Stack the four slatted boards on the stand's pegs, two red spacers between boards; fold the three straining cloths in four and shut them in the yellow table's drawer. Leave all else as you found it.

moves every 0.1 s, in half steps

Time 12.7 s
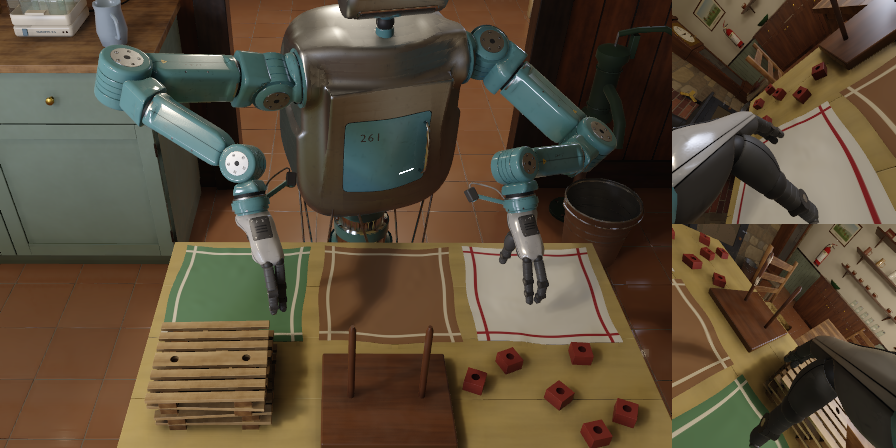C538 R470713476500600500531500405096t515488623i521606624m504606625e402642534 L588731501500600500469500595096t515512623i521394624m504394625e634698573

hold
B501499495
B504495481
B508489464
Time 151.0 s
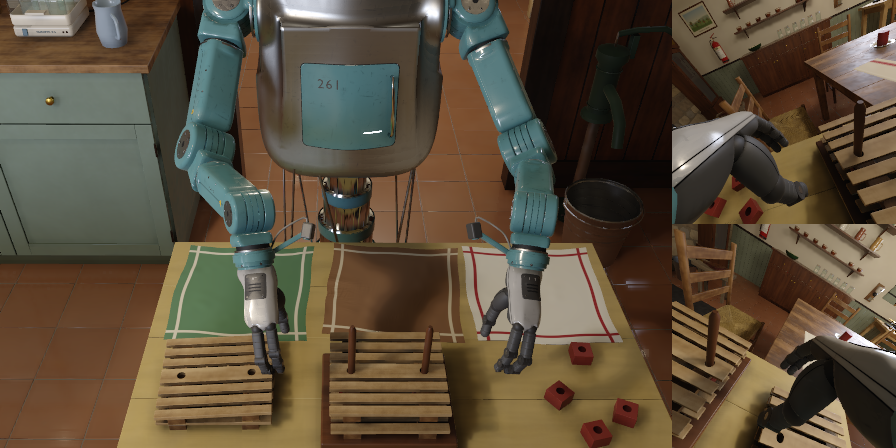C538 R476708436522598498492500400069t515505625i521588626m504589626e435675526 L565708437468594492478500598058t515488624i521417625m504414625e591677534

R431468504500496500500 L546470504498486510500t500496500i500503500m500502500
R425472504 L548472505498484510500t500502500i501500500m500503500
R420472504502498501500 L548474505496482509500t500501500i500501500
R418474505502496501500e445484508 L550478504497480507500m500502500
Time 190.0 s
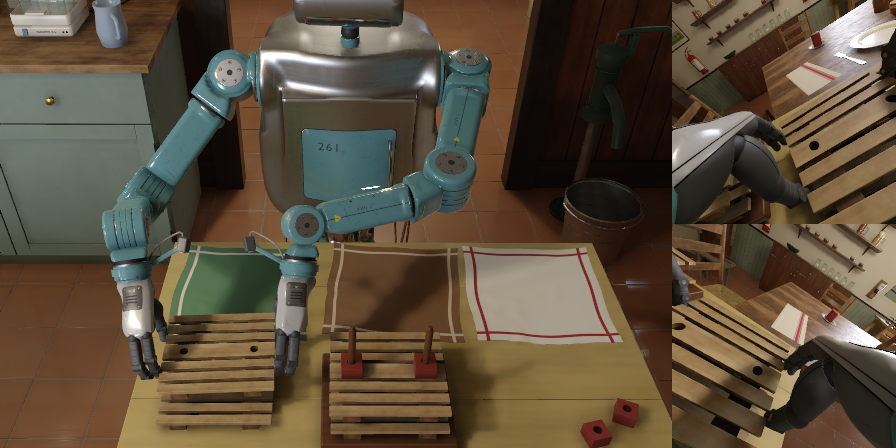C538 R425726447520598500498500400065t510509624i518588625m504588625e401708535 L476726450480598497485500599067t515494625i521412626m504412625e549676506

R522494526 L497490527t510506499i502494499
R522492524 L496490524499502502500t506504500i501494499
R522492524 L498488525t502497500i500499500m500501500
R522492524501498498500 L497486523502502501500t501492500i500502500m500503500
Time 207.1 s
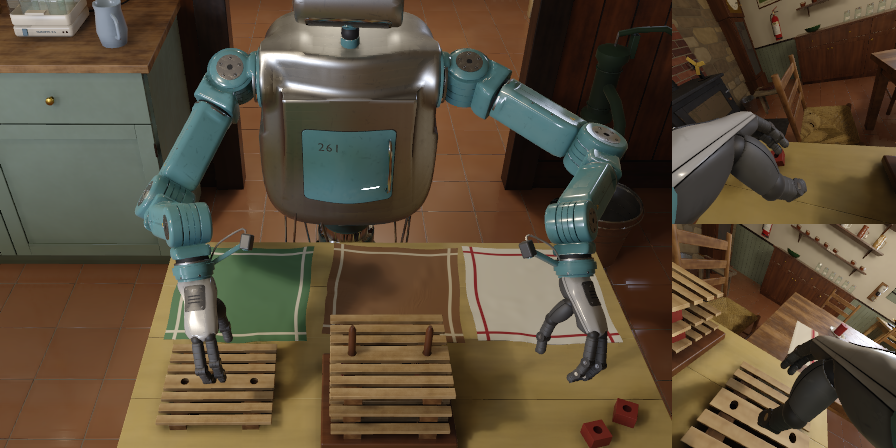C538 R452717437522598499496500400068t515506624i521589625m504589625e415702519 L591714434465590475439499580051t515484624i521419625m504419625e622678533

R438520503 L561516493497466503500i500502500m500501500
R438522503 L560518492495466502500
R438524503 L560520492495468502500
R439524505 L560522492497468503500
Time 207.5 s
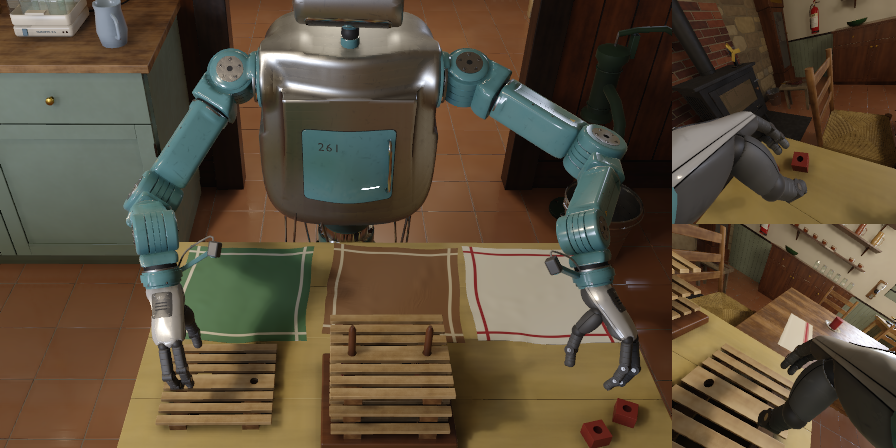C538 R439722437522598499496500400068t515506624i521589625m504589625e408703524 L604717432470588464422499562052t515486624i521420625m504419625e623680535

R441526506 L560526492497468503500
R440530508 L558532490497466501500e492506494
R442536510 L558538490496466500500
R453532509 L543544490496474500500
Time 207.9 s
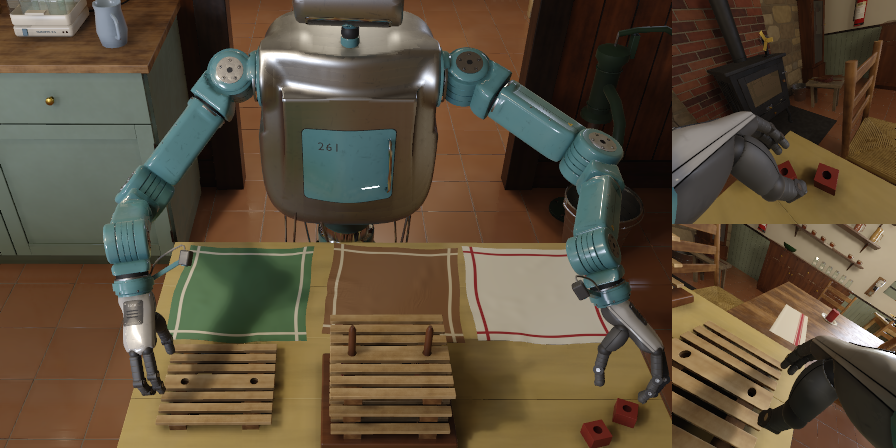C538 R426728439522598499496500400068t515506624i521589625m504589625e402704530 L617725430479587455409499541052t515486624i521420625m504419625e622682534

R467524506 L526550494497484501500
R481514503 L512552496
R490508502 L504554500
L500544500
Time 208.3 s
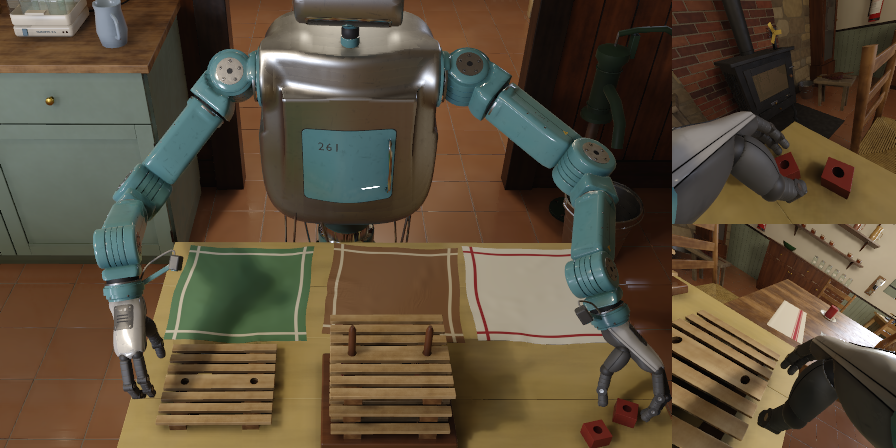C538 R422731440522598500496500400068t515506624i521589625m504589625e400705533 L620736429481586454407499537052t515486624i521420625m504419625e619687533

L497530501
L499514502
R500500500
hold
hold
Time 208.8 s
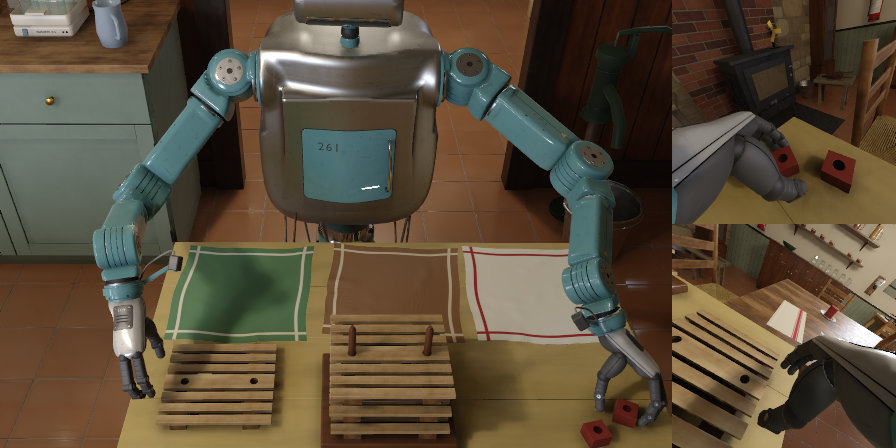C538 R422731440521598500496500400068t515506624i521589625m504589625e400705533 L619739429481586453407500537052t515486624i521420625m505419625e618689533

L507502503t500495500i500505500m500505500
L512500507t500489500i500511500m500511500
L510500506t500488500i500512500m499512500
Lt500489500i500511500m499511500
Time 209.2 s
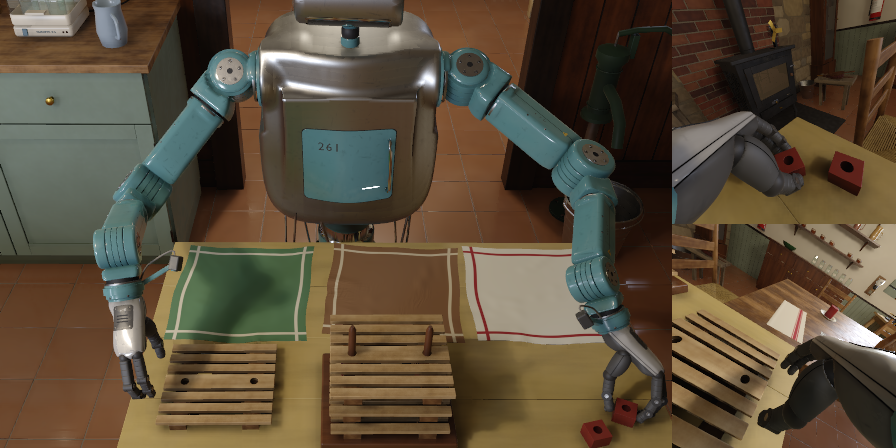C538 R422731440521598500496500400068t515506624i521589625m504589625e400705533 L621739430481586453407500537032t515477625i521430625m504430625e619688534

Lt500498499i500501500m500501500
Lt500494498i500502499m500500499
Lt501489497i500505498m500501499
Lt500492499i500504499m500501500
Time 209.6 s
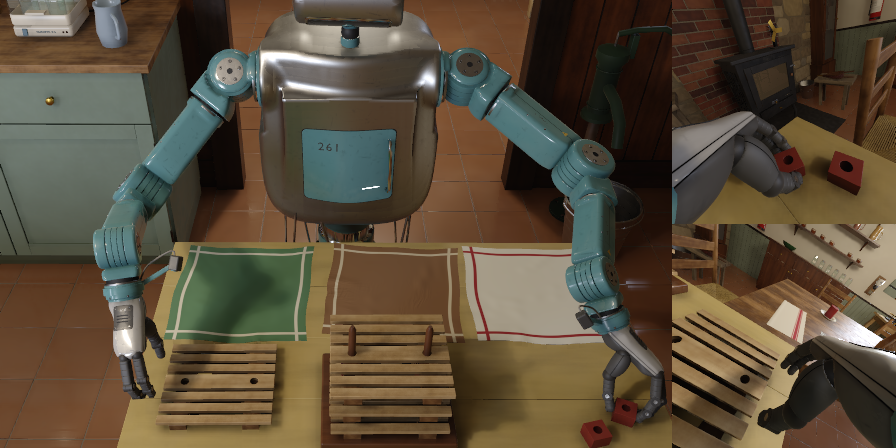C538 R422731440521598500496500400068t515506624i521589625m504589625e400705533 L621739430481586453407499537030t515476624i521431625m504430625e619688534

Lt500492499i500506499m500503500
hold
Lm500504499
hold
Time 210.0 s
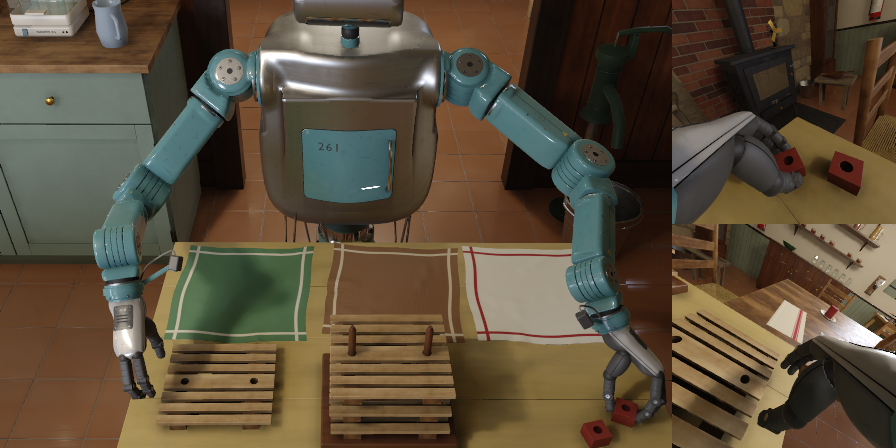C538 R422731440521598500496500400068t515506624i521589625m504589625e400705533 L621739430481586453407499537030t515476624i521431625m504430625e619688534

hold
hold
L500482500
L501464503
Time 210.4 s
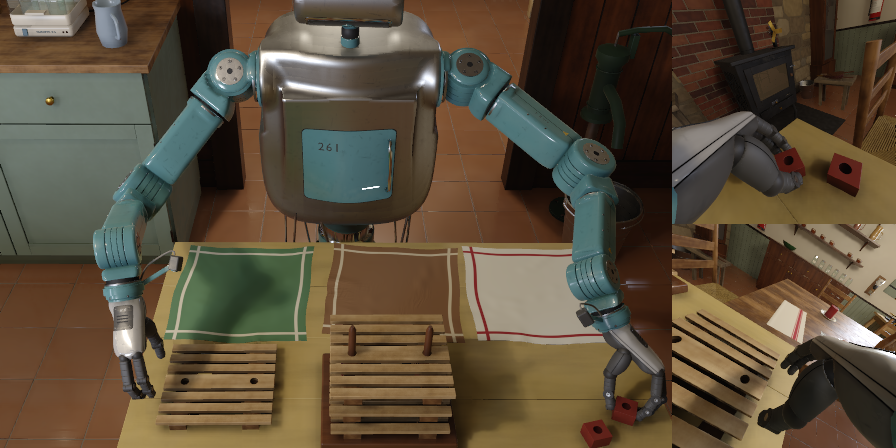C538 R422731440521598500496500400068t515506624i521589625m504589625e400705533 L621737430481586454407499537030t515476624i521431625m504431625e619688534

L500446504
L499438508e517470505
L491436507500504500500
L482440508502510501500
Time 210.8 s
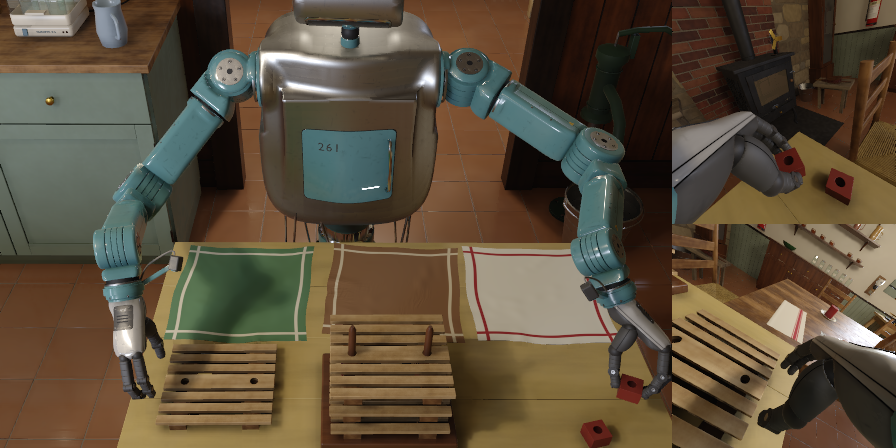C538 R422731440521598500496500400068t515506624i521589625m504589625e400705533 L620723432480586454408500539030t515476624i521431625m504431625e623683535

L469444507502518501500
L458446507500522500500t501491498
L445450508500528500500
L437450506500532500500
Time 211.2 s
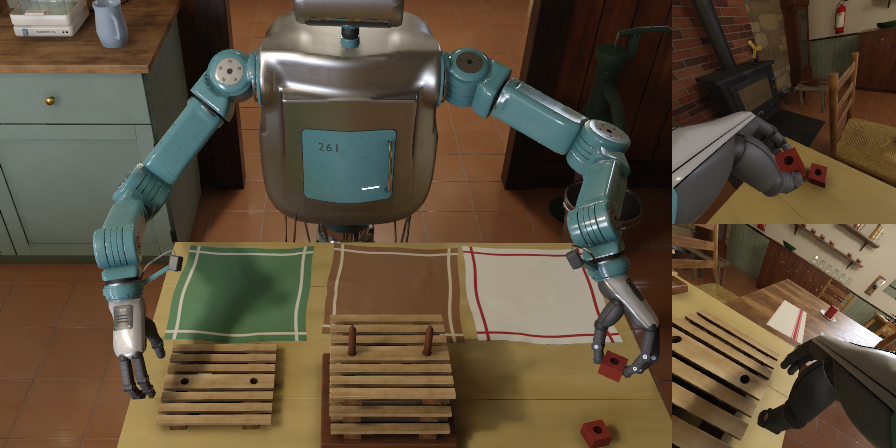C538 R422731440521598500496500400068t515506624i521589625m504589625e400705533 L611713433473587458415499553030t515476624i521431625m504431625e625679537

L430454506500534500500
L427456504502536501500
L424460505502538501500e498482490
L424462505499536502500
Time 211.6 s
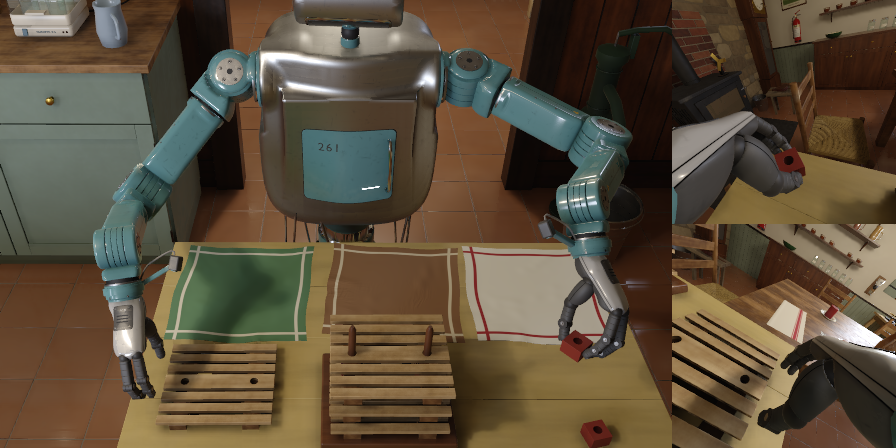C538 R422731440521598500496500400068t515506624i521589625m504589625e400705533 L595703435463587467432499573030t515476624i521431625m504431625e625676535

L428466503499534502500
L430468501500532500500i499506499
L430470501500530500500
L432472502502528501500
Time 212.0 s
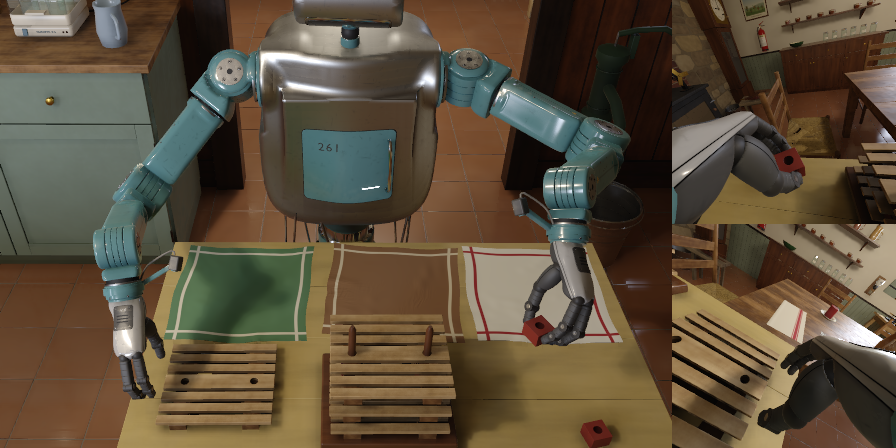C538 R422731440521598500496500400068t515506624i521589625m504589625e400705533 L577695436456587478454499589030t515476624i521431625m504431625e622674531

L431476500502528501500
L431476500499528502500
L428478501499526502500e477490473
L426480500500524500500e473488471
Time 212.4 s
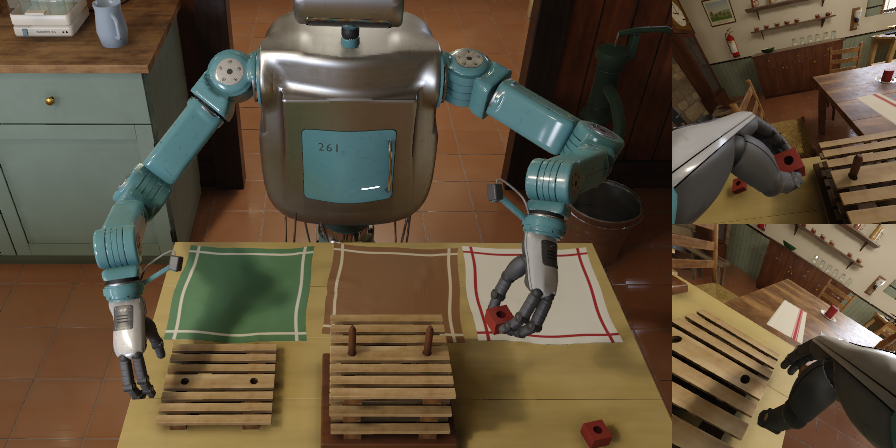C538 R422731440521598500496500400068t515506624i521589625m504589625e400705533 L561690436451586487473499596030t515476624i521431625m504431625e617673525

L427482498500524500500
L427486498499522502500
L427490498499518502500
L425494497500516500500
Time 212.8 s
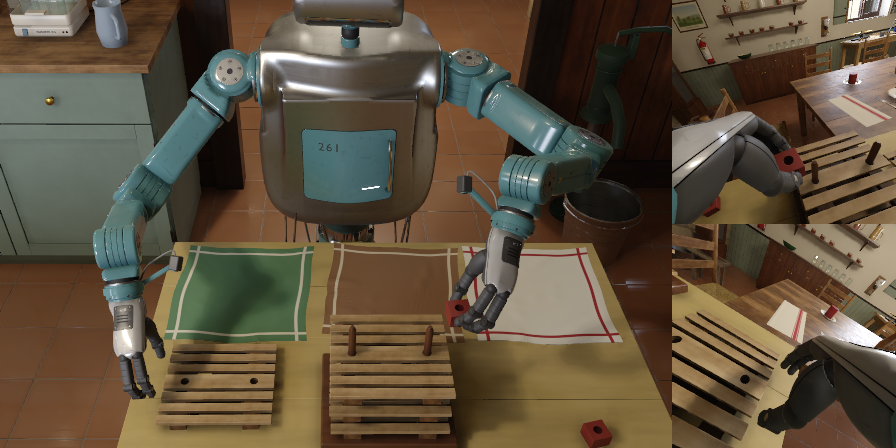C538 R422731440521598500496500400068t515506624i521589625m504589625e400705533 L545688436450586495488499599030t515476624i521431625m504431625e610672519

L424494495500514500500
L424494495500514500500
L427496494500512500500
L427498494500508500500e454490475
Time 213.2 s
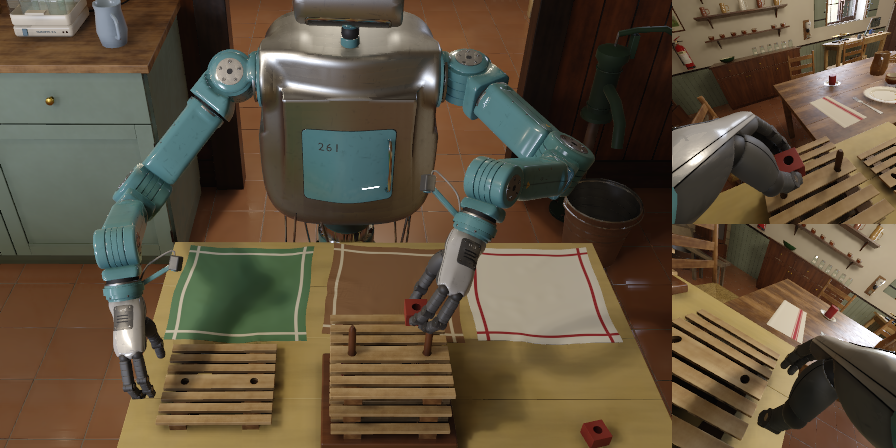C538 R422731440521598500496500400068t515506624i521589625m504589625e400705533 L529687435450586500498498600030t515476624i521431625m504431625e599671512

L424500495499504502500e453490476
L426502495497502501500
L429508494
L433512494500500500500
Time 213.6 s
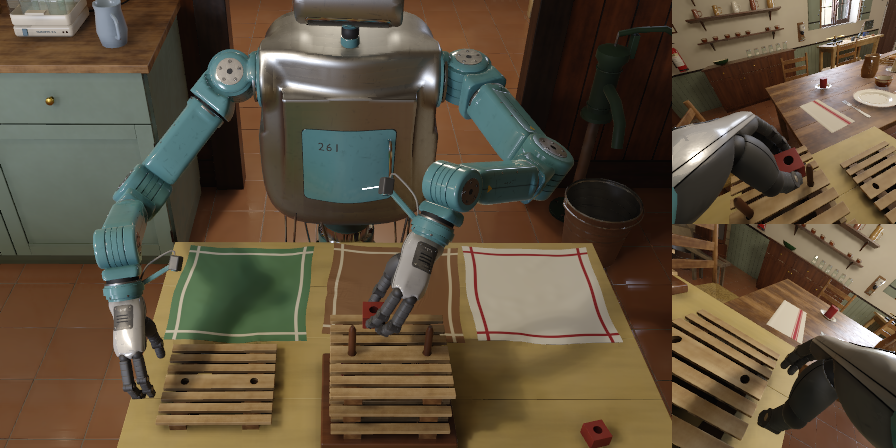C538 R422731440521598500496500400068t515506624i521589625m504589625e400705533 L513688434449586501500499600030t515476624i521431625m504431625e589670508

L448512494
L466508494
L484504498
hold
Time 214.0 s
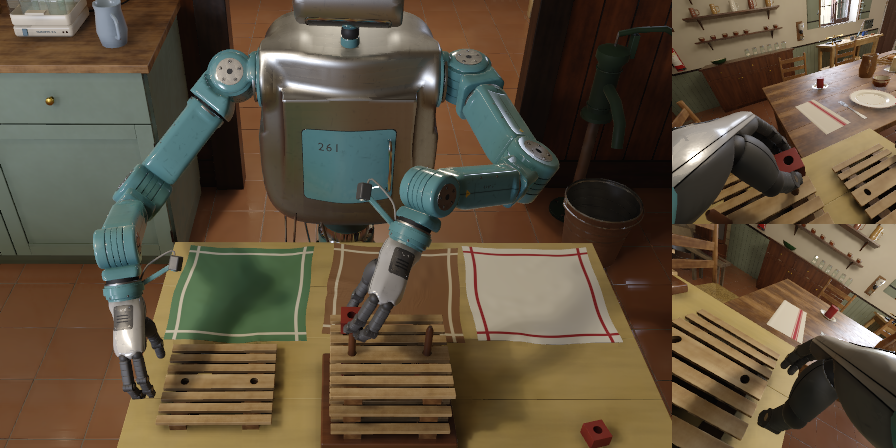C538 R422731440521598500496500400068t515506624i521589625m504589625e400705533 L506689433449586501499499600030t515476624i521431625m504431625e582670506

hold
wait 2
L500502504
L503504508
L502508505
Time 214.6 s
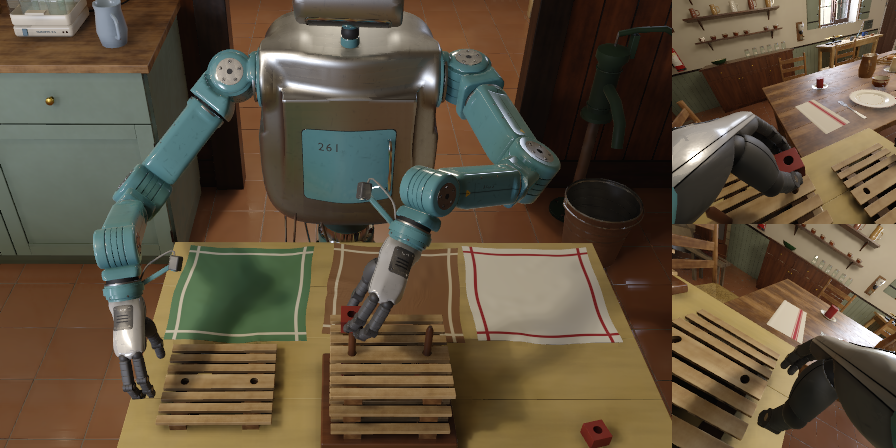C538 R422731440521598500496500400068t515506624i521589625m504589625e400705533 L507690434449586501499499600030t515476624i521431625m504431625e583671506

L501510503
L500512500
L500512500
L500512500
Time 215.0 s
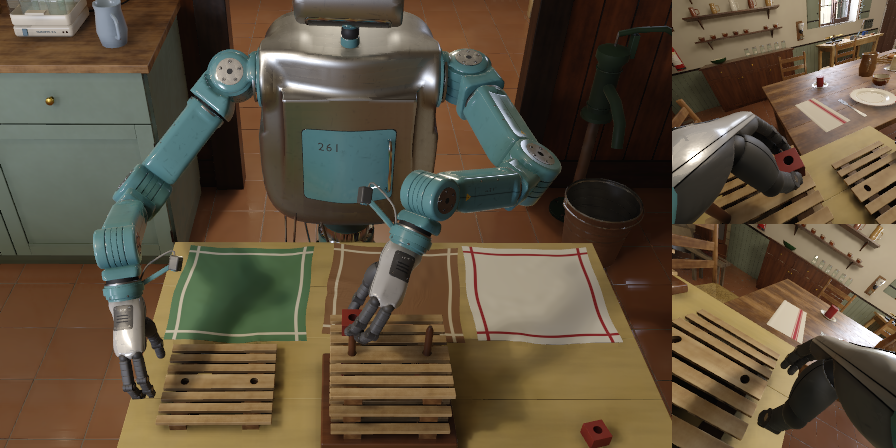C538 R422731440521598500496500400068t515506624i521589625m504589625e400705533 L507692434449586501499499600030t515476624i521431625m504431625e583672506

L500510500
L500512500
L500512500
L500512500
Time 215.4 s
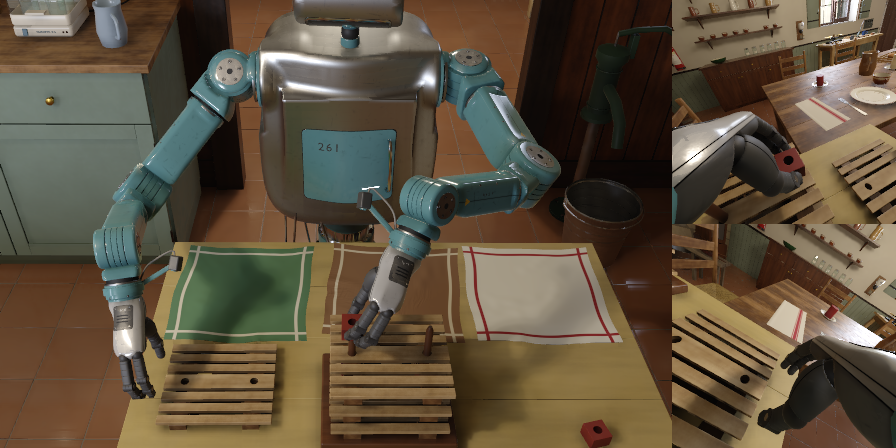C538 R422731440521598500496500400068t515506624i521589625m504589625e400705533 L507695434449586501500499600030t515476624i521431625m504431625e583673506

L500512500
L500512500
L500510500
L500510500
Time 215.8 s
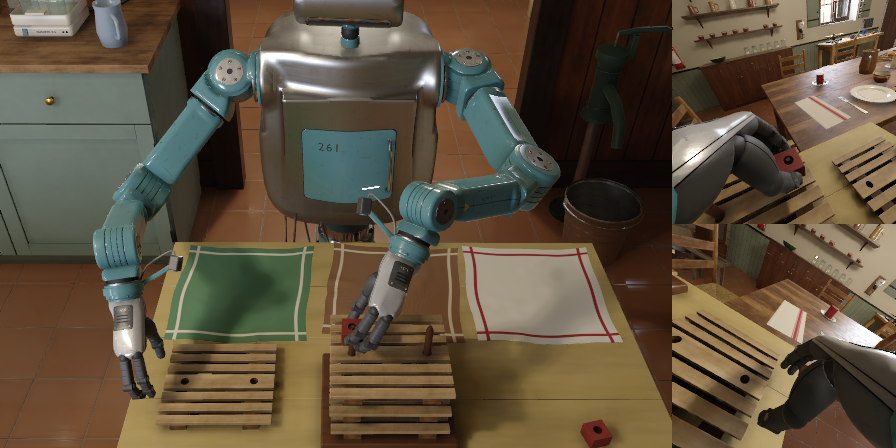C538 R422731440521598500496500400068t515506624i521589625m504589625e400705533 L507697434449586501499499600030t515476624i521431625m504431625e584675507

L500510500
L500512500
L500512500
L500512500
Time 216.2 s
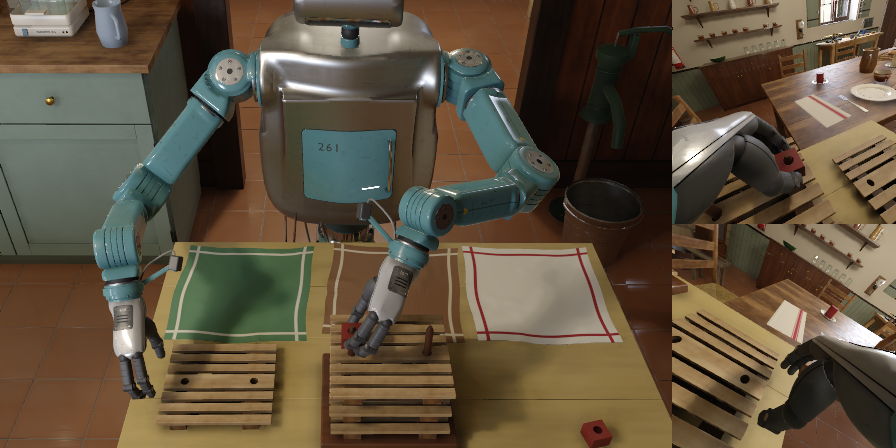C538 R422731440521598500496500400068t515506624i521589625m504589625e400705533 L507699434449586501499499600030t515476624i521431625m504431625e584676507

L500512500
L502510501
L502510501
L500512500
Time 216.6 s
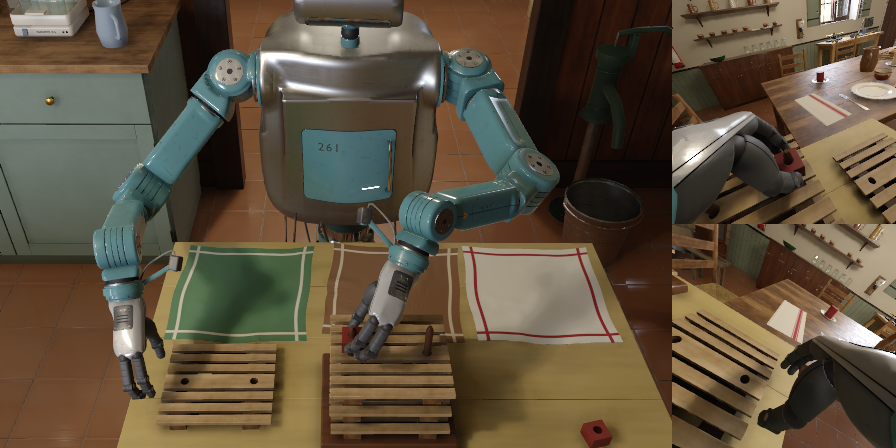C538 R422731440521598500496500400068t515506624i521589625m504589625e400705533 L507702434449586501499499600030t515476624i521431625m504431625e584678507

L500512500
L500512500
L500512500
L500512500
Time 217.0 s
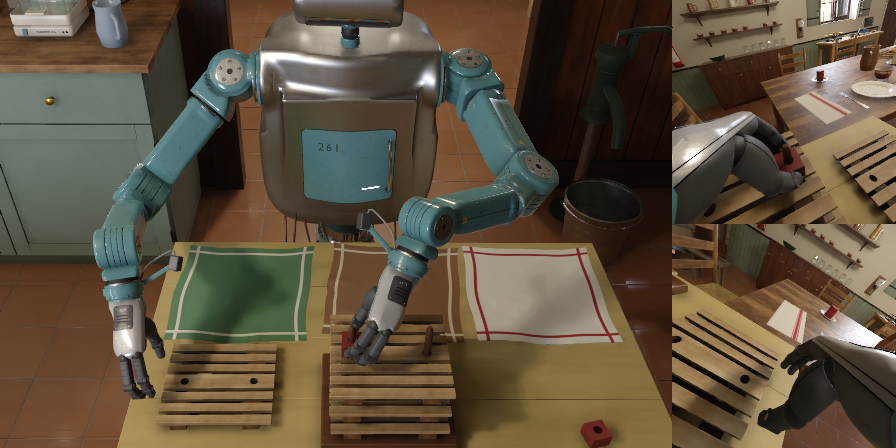C538 R422731440521598500496500400068t515506624i521589625m504589625e400705533 L507704434449586501500499600030t515476624i521431625m504431625e584679508

L500510500
L500510500
hold
hold
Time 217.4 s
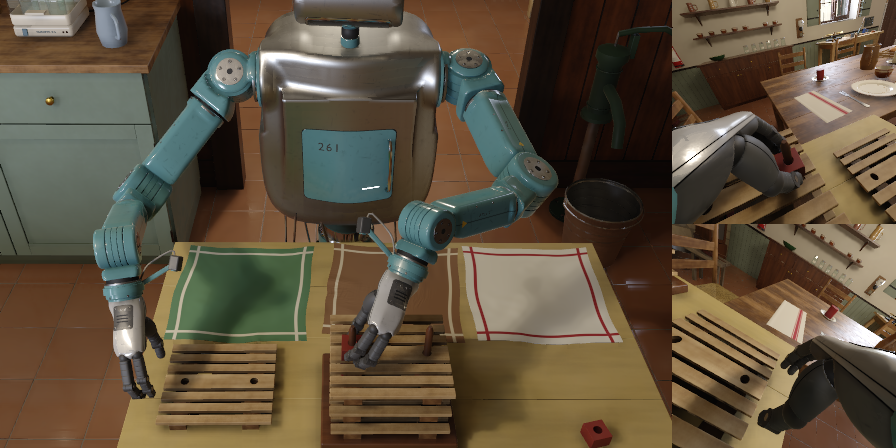C538 R422731440521598500496500400068t515506624i521589625m504589625e400705533 L507706434449586501499499600030t515476624i521431625m504431625e584680508

Lm500503499
Lt500496500i500503500m500501500
Lt500501500i500499500m500499500
Lt500501500
Lt500502500i500498500m500498500
Lt500502500i500498500m500497500
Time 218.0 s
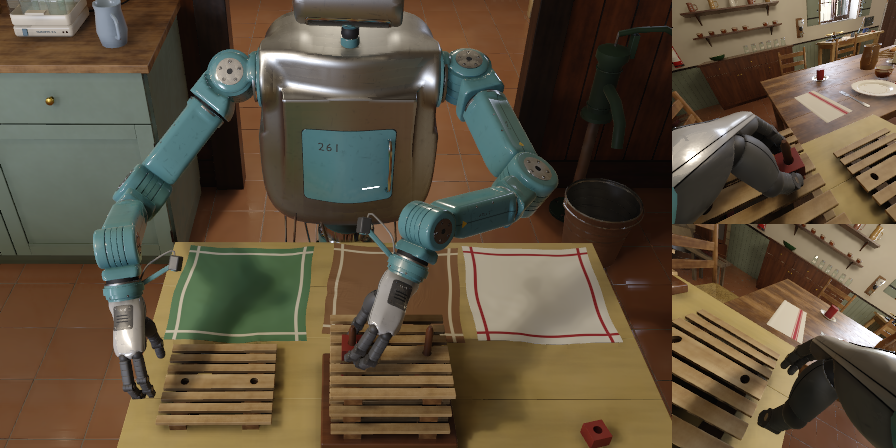C538 R422731440521598500496500400068t515506624i521589625m504589625e400705533 L507706434449586501499499600033t515478625i521430626m504430625e584680508

Lt500504500i500496500m500495500
Lt500508500i500491500m500488501
Lm500487501
Lt500505500m500487501
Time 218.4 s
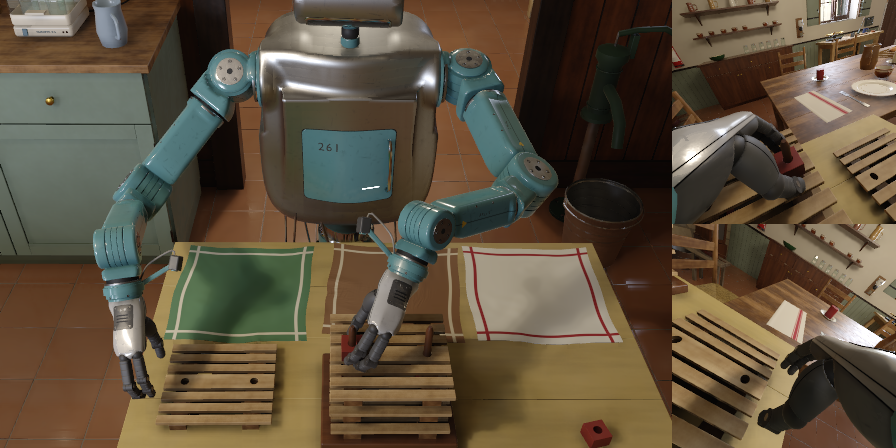C538 R422731440521598499496500400068t515506624i521589625m504589625e400705533 L507706435449586501499499600048t515484625i521422626m504421625e584680508

Lm500491501
hold
Lm499497500
Lm499499500
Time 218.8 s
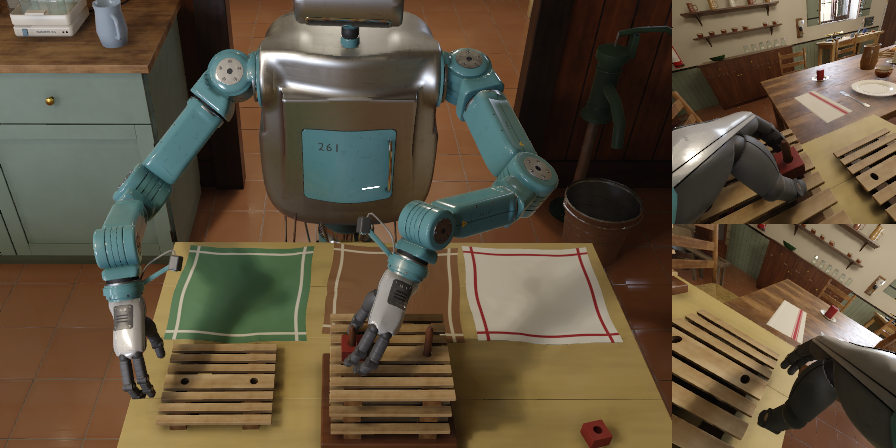C538 R422731440521598500496500400068t515506624i521589625m504589625e400705533 L507706434449586500499499600054t515486625i521420626m505415625e584680508

Lm499500500
Lm499501501
Lm499502501
Lm500503500
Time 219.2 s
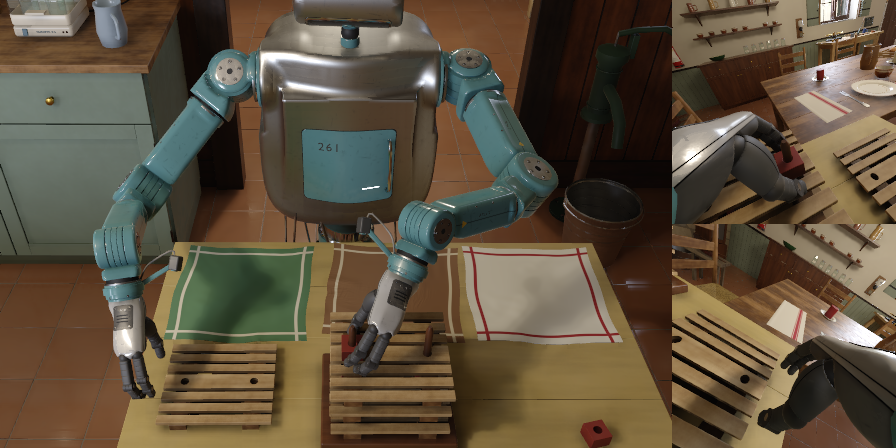C538 R422731440521598500496500400068t515506624i521589625m504589625e400705533 L507706434449586500500499600054t515487625i521420626m504415626e584680508

hold
Lm500504500
L500488500
L500472500m499504500
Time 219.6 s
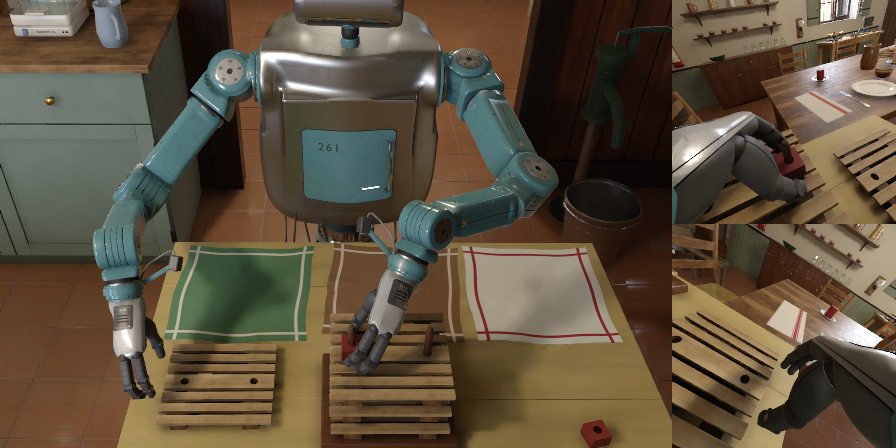C538 R422731440521598500496500400068t515506624i521589625m504589625e400705533 L507706434449586500499499600053t515487625i521420626m504417626e584680508

L506448502500498500500
L514430503500496500500m500501500
L532432507499488497500
L547446511499478497500
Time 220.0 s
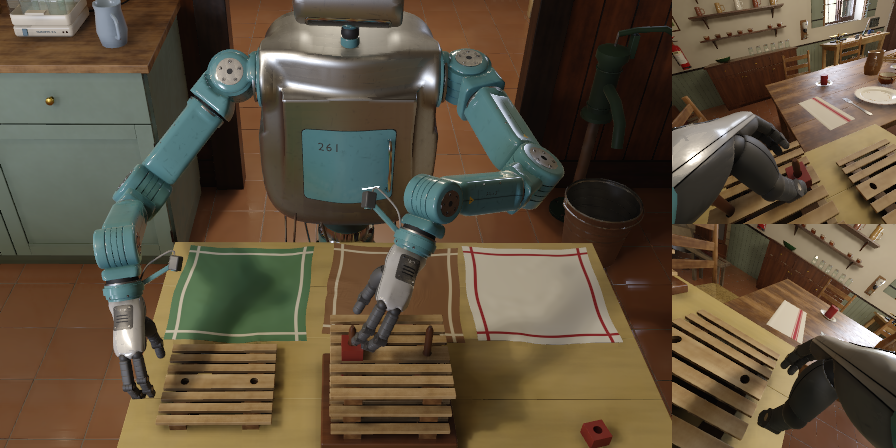C538 R422731440521598500496500400068t515506624i521589625m504589625e400705533 L511693435450587498495499600052t515487625i521420626m504420626e586674507

L556464510498472499500
L557480508500472500500e537486511
L556488506500472500500
L558492507500472500500
